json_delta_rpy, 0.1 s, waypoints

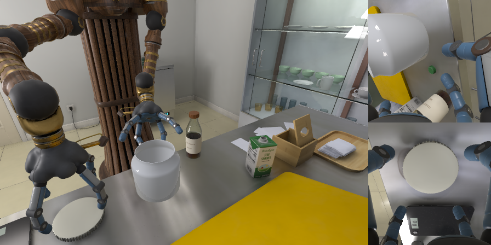R 867 -421 85, 0 0 -100, 71 -71 0, 153, tips 0 -86 179, 86 0 179, 0 86 179, -86 0 179. L 741 -127 78, 68 -24 -69, -70 -49 -51, 161, tips 0 42 178, 139 0 161, 0 -139 161, -46 0 179. Camera 1351 -370 508, -75 48 -46, 54 84 -1

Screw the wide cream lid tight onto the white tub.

{"right": {"position": {"x": 1.3, "y": -0.3, "z": -28.3}, "thumb": {"thumb_x": 0.0, "thumb_y": -0.2, "thumb_z": 0.0}, "index": {"index_x": 0.3, "index_y": 0.0, "index_z": 0.0}, "middle": {"middle_x": 0.0, "middle_y": 0.3, "middle_z": 0.0}, "ring": {"ring_x": -0.3, "ring_y": 0.0, "ring_z": 0.0}}, "left": {"position": {"x": -0.4, "y": -0.2, "z": 0.3}, "index": {"index_x": -0.6, "index_y": 0.0, "index_z": 0.3}, "middle": {"middle_x": 0.0, "middle_y": 0.0, "middle_z": 0.1}, "ring": {"ring_x": 0.3, "ring_y": 0.0, "ring_z": -0.1}}}
